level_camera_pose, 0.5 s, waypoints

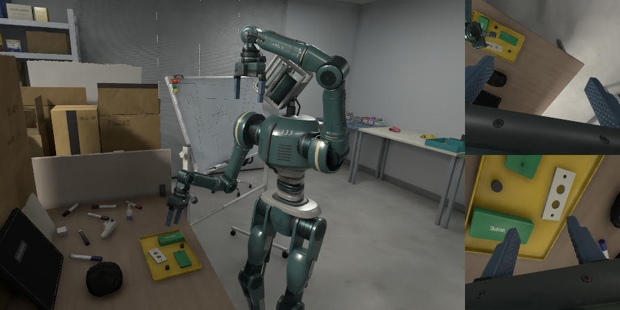R -242 671 1186, -25 93 -26, -35 -34 -87, 57. L 61 101 1088, 0 100 0, 66 0 -75, 110. Base. Camera 809, 1 28 96, 100 -4 0
R440668546475593474465466413057 L515525522500600500566500425110 B500500500

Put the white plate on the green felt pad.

R431682524501600499420500440057
